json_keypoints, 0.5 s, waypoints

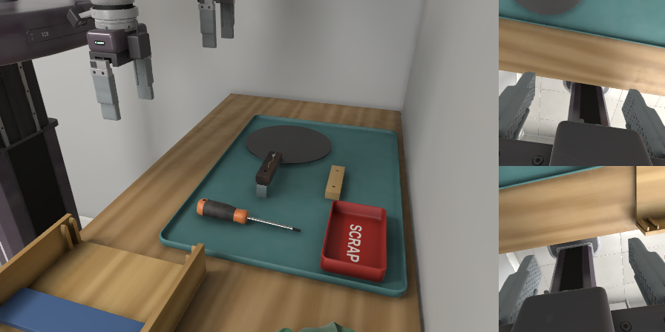R 328 -130 231, 0 0 -100, 0 -100 0, 94. L 391 134 295, 0 0 -100, 0 -100 0, 94. Base. Camera 714 -661 456, -26 83 -49, 95 30 0
{"right": {"points": [328.5, -129.8, 350.7, 328.3, -72.8, 230.7, 328.3, -186.8, 230.7]}, "left": {"points": [391.3, 134.0, 414.9, 391.1, 77.0, 294.9, 391.2, 191.0, 294.9]}, "base": [0.0, 0.0, 0.000]}

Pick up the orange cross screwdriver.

{"right": {"points": [472.3, -109.2, 217.2, 465.3, -73.7, 97.3, 465.3, -145.2, 97.5]}, "left": {"points": [392.1, 133.9, 414.7, 392.0, 76.9, 294.6, 392.0, 190.9, 294.7]}, "base": [-0.2, -0.1, 0.000]}
